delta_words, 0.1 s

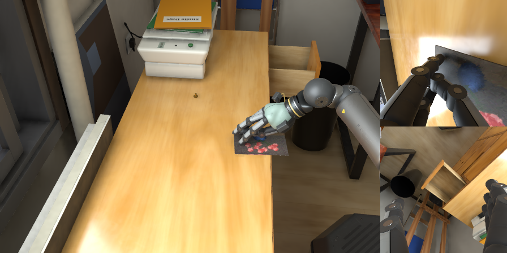R 464 412 1323, 0 100 0, -80 0 -60, 126, tips 0 -75 145, 23 74 147, 0 74 147, -23 74 147. L 151 738 865, -73 68 8, 68 73 -5, 0, tips 0 -26 136, 23 -8 155, 0 -34 156, -23 -9 156. Camera 1571, -1 63 78, 100 2 0

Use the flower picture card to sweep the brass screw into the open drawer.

R right 0 tipaway 0 L right 11 down 3 near 11 tipaway 0t500494495i500509497m500512499r500512496
